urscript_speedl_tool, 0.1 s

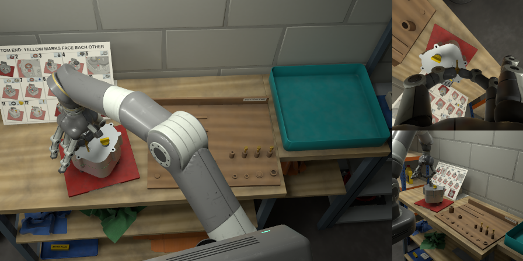R -289 1198 726, 0 100 -2, -71 -1 -70, 4, tips 0 -15 158, 30 107 171, 0 12 160, -30 96 176. Base. Camera 1441, 4 84 54, 100 -4 0

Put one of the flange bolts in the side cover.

speedl(in_tool([-0.052, 0.059, 0.038, 0.02, 0.00, -0.36]), a=5)
rq_move(255)
set_thumb([0.000, 0.000, 0.000])
set_index([0.000, 0.000, 0.000])
set_middle([0.000, 0.000, 0.000])
set_ring([0.000, 0.000, 0.000])
set_base([0.000, 0.000, 0.00])
